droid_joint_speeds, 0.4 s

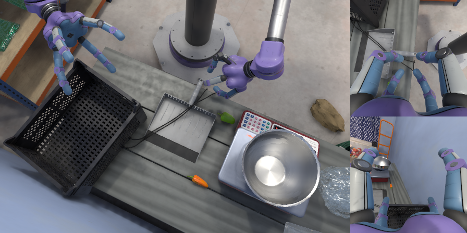R joints 1 24 87 126 -63 42, 641 -218 488, 61 79 -7, 71 -58 -40, 195, tips 0 -110 179, 109 0 179, 0 109 179, -109 0 179. L joints 3 3 69 68 -93 55, 462 135 152, -1 -59 -81, -78 -50 37, 53, tips 0 41 177, 32 0 175, 0 -32 175, -32 0 175. Camera 958 97 1239, -28 -7 -96, -23 97 -1

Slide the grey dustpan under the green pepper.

[0.00, 0.00, 0.00, 0.00, 0.00, 0.00, 0.00, 0.000, 0.000, 0.000, 0.000, 0.000, 0.000, 0.000, 0.000, 0.000, 0.000, 0.000, 0.000, 0.34, -0.03, -0.77, -0.02, 0.28, -0.40, 0.67, 0.000, 0.004, 0.004, 0.015, 0.000, 0.005, 0.000, -0.015, 0.005, -0.015, 0.000, 0.005]
